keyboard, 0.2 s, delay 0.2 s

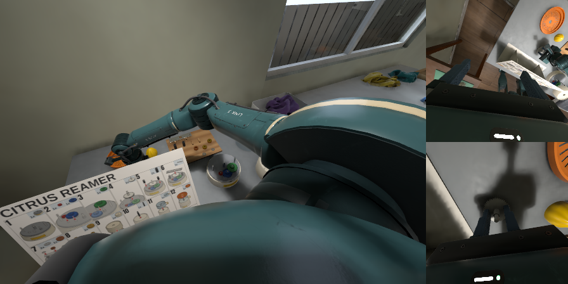R -295 564 306, -1 100 -1, -39 0 92, 30. L -552 132 65, 0 100 0, 74 0 67, 110. Base. Head -42 48. Camera 1384, 0 74 67, 100 0 0

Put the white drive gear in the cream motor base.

R> r1 x30
